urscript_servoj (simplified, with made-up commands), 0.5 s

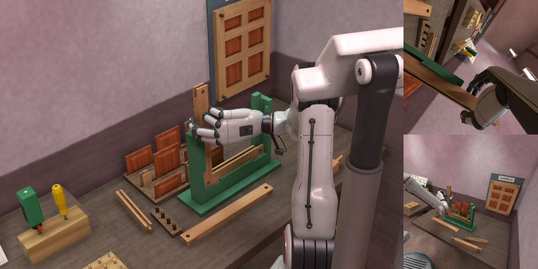R joints 61 15 123 60 104 101, 552 -302 335, 98 -21 -4, 21 98 1, 55, tips 21 27 176, 33 104 178, 9 104 178, -14 58 88, -31 56 80. Torso joints 430. Base. Camera -205 745 1133, 49 -67 -55, -83 -56 -5
servoj([1.0568, 0.2676, 2.1449, 1.0458, 1.8075, 1.7636])
rq_move(152)
set_thumb([0.021, 0.027, 0.176])
set_index([0.033, 0.104, 0.178])
set_middle([0.009, 0.104, 0.178])
set_ring([-0.014, 0.058, 0.088])
set_little([-0.031, 0.056, 0.080])
set_torso([0.430])
set_base([0.000, 0.000, 0.0000])

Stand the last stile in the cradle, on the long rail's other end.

servoj([1.0893, 0.2378, 2.1846, 1.0079, 1.8351, 1.7335])
rq_move(133)
set_thumb([0.021, 0.023, 0.176])
set_index([0.033, 0.110, 0.178])
set_middle([0.009, 0.110, 0.178])
set_ring([-0.014, 0.058, 0.094])
set_little([-0.030, 0.057, 0.083])
